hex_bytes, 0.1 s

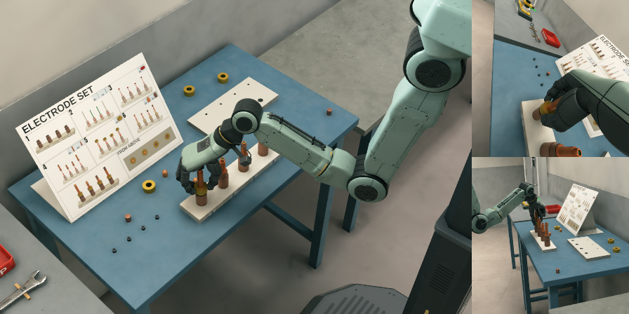R -92 1314 1099, 0 100 0, -100 0 -9, 27, tips 19 32 149, 31 78 150, 8 77 150, -13 49 76. Base. Camera 1402, 0 74 68, 100 0 0

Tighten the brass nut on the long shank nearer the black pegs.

8008008008008028E7E828078287ED8017EA7F37FB7E97F5800800800800800800
